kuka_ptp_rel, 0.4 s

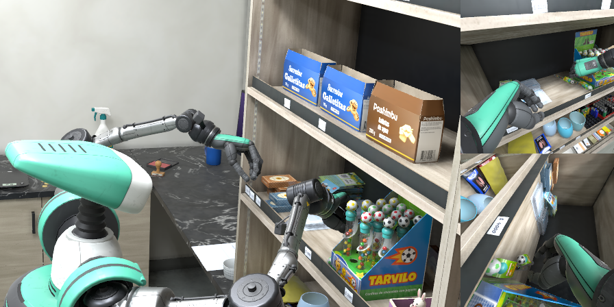R joints 108 37 -78 90 71 -59 -30, 635 -82 64, 73 -25 -63, 31 95 -1, 18, tips 15 24 125, 15 70 125, 6 43 74, -10 40 66, -21 39 60. L joints -8 109 44 112 118 -46 38, 472 196 124, 20 -56 -81, -95 10 -30, 5, tips 15 -37 125, 21 -57 125, 4 -57 125, -13 -57 122, -28 -60 109. Torso joints 294. Base. Camera -201 -1465 745, 33 89 -30, 94 -33 5

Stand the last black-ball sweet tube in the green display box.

R: PTP_REL {A1 -1.69, A2 -2.08, A3 -1.66, A4 -1.62, A5 -4.80, A6 2.02, A7 2.81}
L: PTP_REL {A1 -0.07, A2 0.05, A3 0.00, A4 -0.07, A5 0.04, A6 0.04, A7 -0.06}
L: GRIP(5.3)
